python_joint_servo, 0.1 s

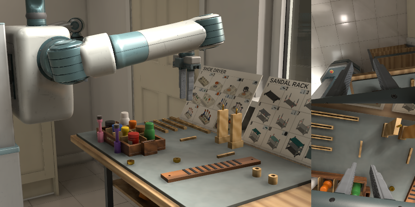R joints 101 16 -97 87 -79 86 -109, 628 -15 203, -1 1 -100, -1 -100 0, 36. L joints 111 93 -96 123 -83 103 -59, 384 531 224, 0 0 -100, 100 0 0, 54. Torso joints 680. Base. Camera -323 -1366 541, 50 84 -22, 86 -52 -1
right.servo_j([1.756, 0.276, -1.692, 1.526, -1.384, 1.505, -1.900])
right.gripper.move(0.036)
left.servo_j([1.930, 1.618, -1.674, 2.142, -1.447, 1.791, -1.034])
left.gripper.move(0.054)
torso.move(0.680)
base.move(0.000, 0.000, 0.000)

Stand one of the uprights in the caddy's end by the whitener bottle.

right.servo_j([1.745, 0.288, -1.695, 1.317, -1.393, 1.536, -2.121])
left.servo_j([1.930, 1.618, -1.674, 2.141, -1.446, 1.792, -1.035])
